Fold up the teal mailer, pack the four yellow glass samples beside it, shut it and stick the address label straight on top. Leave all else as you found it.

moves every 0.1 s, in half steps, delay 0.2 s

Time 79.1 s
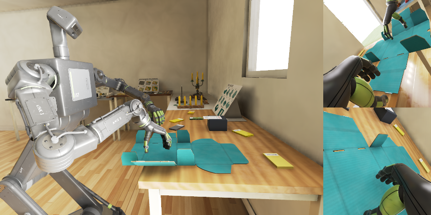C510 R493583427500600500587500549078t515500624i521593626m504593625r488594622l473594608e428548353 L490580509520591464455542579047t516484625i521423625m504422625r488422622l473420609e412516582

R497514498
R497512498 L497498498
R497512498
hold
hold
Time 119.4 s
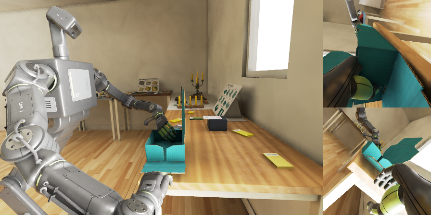C510 R496587359525580554506443582042t515518624i521575625m504575625r488576622l472577609e423539341 L511585464561574471526515595000t514454623i522442626m503445626r487447622l471446610e438545555

R504448528500494512500t500498500i500503500m500503500r500502500l500503500 Lt501467480r501505498l501502499
R506440529499494513500i500502500
R504444535501494514500t500498500i500503500m500503500r500503500l500503500
R503452542499496513500r500502500
R503460549497496512500t500496500i500503500m500504500r500504500l501503500
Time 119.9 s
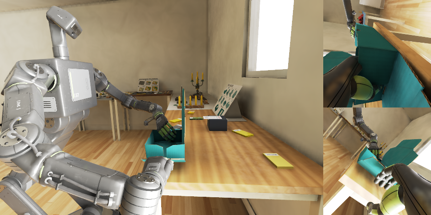C510 R497576367514582556508443582046t515516624i521577625m504578625r488578622l472580609e423536339 L511585464561573471526515595000t514454623i522442626m503445626r487447622l471446610e438545555

R505460561
R507458574501500503500t500495500i500504500m500506500r500504500l500504500
R505466580e500500500
R504476575500500500500m500504500 Li497528485
R503486546
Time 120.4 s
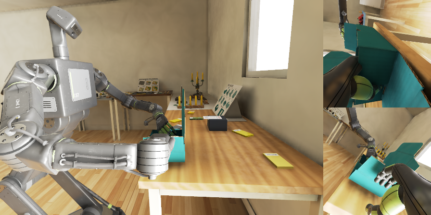C510 R498565384507583556510444582056t515512624i521582625m504583625r488583622l472585609e423536339 L511585464561574471526515595000t514454623i522442626m503445626r487447622l471446610e438545555

hold
R499500502
Rm500500501
R500498507
R503498534m500499500
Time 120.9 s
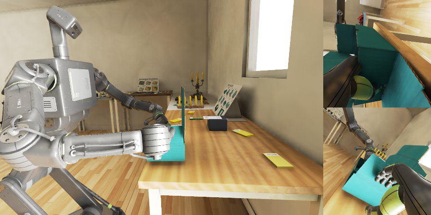C510 R499563392507583555510444582059t515510624i521583625m504585625r488584622l472586609e423536339 L511585464561574471526515595000t514454622i521442626m503445626r487447622l471447610e438545554

R504502559
R503508558
R502514543
R502518532
R500522531i500504500
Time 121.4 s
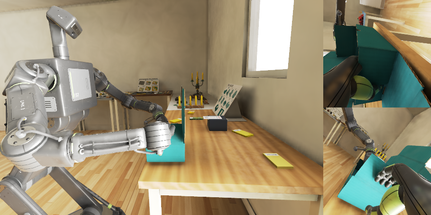C510 R500564402507583556510444582057t515510624i521580625m504583625r488584622l472586609e425539342 L511585464561574471527515595000t514454623i521442626m503445626r487447622l471446610e438545554

R500526531496500500500i500506500
R501526529490500501500
R500524523482500503500m500501501
R501518517476500502500t500505500i500495500m500496501r500495500l500496500
R502514513474500496500e511482493
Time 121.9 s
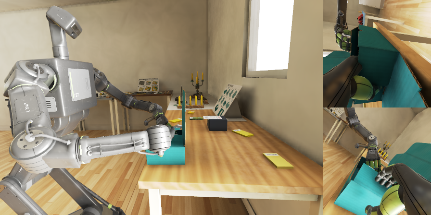C510 R500570409506585552510448585059t515510624i521585625m504583625r488584622l472586609e427541345 L511585464561574472526514595000t514455623i521443625m503445626r487446622l470445610e438545554

R501510510476500493500i500495500m500501500r500496500l500496500e506482490 Lt502467480l503504499
R501508510480500490500i499500500m500501500r500497500l500497500
R501508510482502491500t500505500i500499500m500499500
R500510507480502490500
R498510503477502488500t500506500i500496500m500496500r500497500l500497500
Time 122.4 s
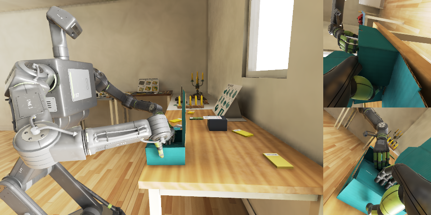C510 R501574411511594533509466594052t515515624i521581625m504583625r488578622l472581610e429537344 L511585464561574472526514595000t514455623i521443625m503445626r487446622l471445610e438545554

R499512502477504488500t500505499i500495500m500496499r500496500l500496500
R499512502478504489500t500505499i500495500m500496499l500496500
R498514499484502488500i500495500m500496500r500497500l500496500
R498514499487502487500t500503500r500498500
R499514497488502488500t500503500i500496500m500498500r500497500l500498500
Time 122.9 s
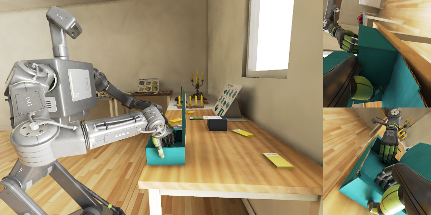C510 R501577411521597513509484598040t515522624i521577625m504577625r488574622l472576610e428535342 L511585464561574472526514595000t514455623i521443625m503445626r487446622l471445610e438545554

R499514497491502488500t500503500i500496500m500498500l500498500
R498516496497500486500t500503500i500496500m500497500r500497500l500498500
R499518495503498488500t500503500i500496500l500497500
R501518494500498493500t500503500i500496500m500498500r500498500
R507518497495498497500t500504499i500495499m500497499r500498500l501497500
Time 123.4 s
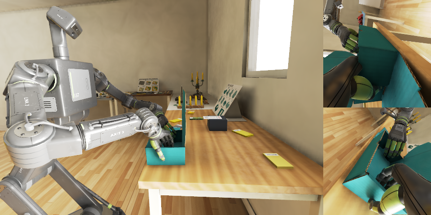C510 R501580410533594507509490599033t515526624i521574625m504573625r488570622l472572610e425536340 L511585464561574472526514595000t514455623i521443625m503445626r487446622l471445610e438545554

R508516498493498500500t499495501i500498500m500499500r500503500l501503500
R508514498490498501500
R504508500
Rt500498500
hold
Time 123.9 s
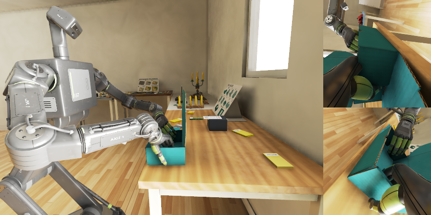C510 R503585410535594503506495600034t515523624i521573626m504572625r488571622l473573610e427537342 L511585464561574472526514595000t514455623i521443625m503445626r487446622l471445610e438545554

Ri500497500
Rt500505500i500499500m500501500r500495500l500497500
hold
Rr500495500l500496500
Rt500504500r500499500l500496500
Rt500504500l500496500
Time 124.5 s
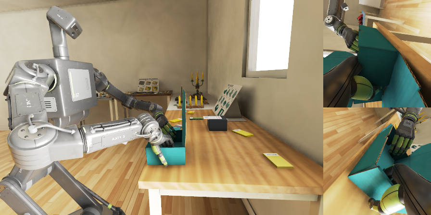C510 R503585409535594503507495600032t515527624i521574626m504573625r488569622l473571610e426537342 L511585464561574472526514595000t514455623i521443625m503445626r487446622l471445610e438545554

Rt500504500r500500499l500495500
Rt500504500l500495500
Rt501514496i500490498m500496499r500497499l500503500
R500500500t503530487i499481495m500491497r500496499
Rt506541478i499474492m500487496r500494498
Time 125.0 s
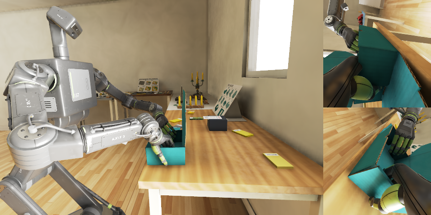C510 R503585409535594502507495600027t515531625i521574626m504573625r488569621l473565610e426537342 L511585464561574472526514595000t514455623i521443625m503445626r487446622l471445610e438545554

Rr500494498
Ri500475492m501489497l500499500
Rt505536480m501491498r501496500l500497500
R500498507510496499500t504531482i500484495m500493498l500496500
R501496505520492498500i499483494m500493498r500498500l500496500
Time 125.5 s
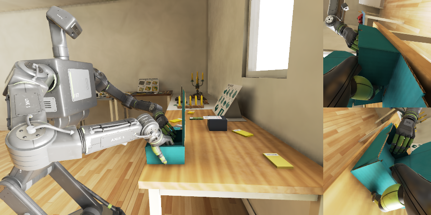C510 R503585408534594502507495600004t517543621i521561623m505562623r488563620l473568610e426537342 L511585464561574472526514595000t514455623i521442626m503446625r487447622l471446610e438545554

R501496503522492499500t503531482m500492497r500497499 Lt503467480l501502499
R502496504520492498500i499481493m500491497r500496499l500497500
R501496505513494498500l500496499
hold
Rt502528485i499484494m501493497l501498499
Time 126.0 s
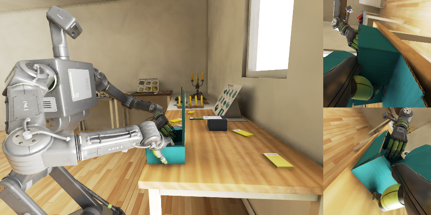C510 R504585408535592518501480598003t516543621i522561624m504561623r488562620l472564610e424540342 L511585465561574472526515595000t514455623i521442626m503446625r487447622l471446610e438545555

Rt503532481i498482492m501492496r500496499
Rl501498500
hold
Rt502525487i500486495m500494497l500499500
R500494507498502499500t501509497i501495499m500498499r500499500
R500494507494504499500t500500501i501501500m500501501r500501501
